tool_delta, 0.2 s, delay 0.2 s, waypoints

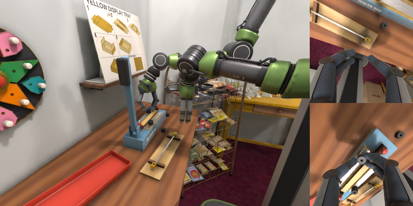R -26 296 717, 5 100 3, 92 -5 38, 16, tips 0 -18 146, 12 15 147, -12 16 147. L 122 264 553, 0 100 0, 9 0 100, 30, tips 0 24 145, 12 -23 146, -12 -23 146. Base. Camera 382, 1 35 94, 100 -2 0

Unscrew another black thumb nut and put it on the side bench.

R499500499501505391485t500513495i500494497m500494497 L499500500500500500499t500500500i500500500m500500500 B500500500
